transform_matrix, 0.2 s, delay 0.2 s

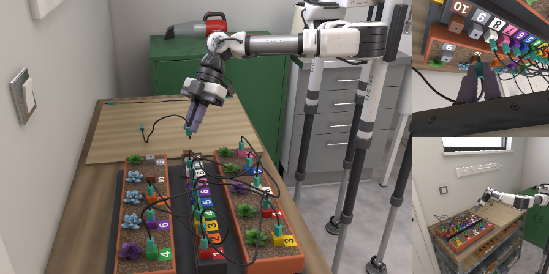R 797 232 163, 50 32 -80, -49 87 4, 11. Base. Camera 1076 1047 609, -32 -81 -48, -93 37 -1
matrix: -0.712 -0.490 0.503 0.797 -0.371 0.871 0.323 0.232 -0.596 0.043 -0.802 0.163; gripper: 0.011
base: 0.000 0.000 0.000

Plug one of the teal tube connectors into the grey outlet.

matrix: -0.657 -0.514 0.552 0.803 -0.380 0.858 0.346 0.238 -0.651 0.017 -0.759 0.120; gripper: 0.000
